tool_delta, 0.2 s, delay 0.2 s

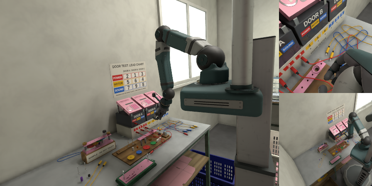R 68 385 1008, -66 75 -5, 43 44 79, 5, tips 18 32 107, 18 61 108, 6 43 74. Camera 527, -2 18 98, 99 10 0

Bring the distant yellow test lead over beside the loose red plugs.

R493390539515481459501t500500500m500500500
